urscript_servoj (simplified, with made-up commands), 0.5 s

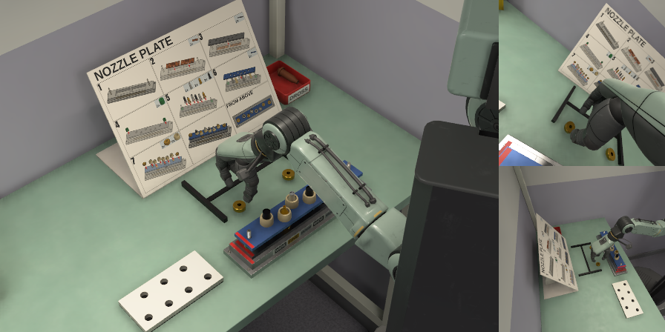R joints -60 7 104 -1 -74 2, 336 477 68, 0 0 -100, 53 85 0, 23, tips 19 26 148, 20 85 150, 8 53 89, -13 49 80. Torso joints 755. Base. Camera -728 100 1235, 68 22 -70, 30 -96 -2
servoj([-1.0491, 0.1208, 1.8199, -0.0191, -1.2976, 0.0334])
rq_move(203)
set_thumb([0.019, 0.026, 0.148])
set_index([0.020, 0.085, 0.150])
set_middle([0.008, 0.053, 0.089])
set_ring([-0.013, 0.049, 0.080])
set_torso([0.755])
set_base([0.000, 0.000, 0.0000])

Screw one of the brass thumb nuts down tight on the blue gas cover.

servoj([-1.0476, 0.1019, 1.7458, -0.0189, -1.2043, 0.0338])
rq_move(214)
set_thumb([0.019, 0.028, 0.149])
set_index([0.020, 0.084, 0.150])
set_middle([0.008, 0.052, 0.089])
set_ring([-0.013, 0.048, 0.080])
set_base([0.000, 0.000, 0.0004])
